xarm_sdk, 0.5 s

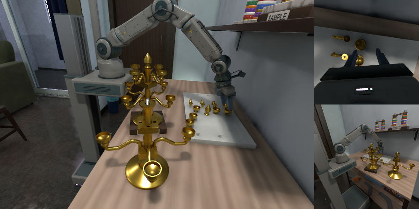R 729 -143 94, 36 9 -93, 23 -97 0, 56. Base. Camera 439 -885 439, -9 89 -45, 99 12 3
arm.set_servo_cartesian([729.4, -142.5, 93.8, -179.7, -21.6, 13.4])
arm.set_gripper_position(433)
base.move(0.0, 0.0, 0.0)

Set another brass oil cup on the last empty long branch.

arm.set_servo_cartesian([745.4, -118.4, 87.0, -179.8, -21.8, 13.4])
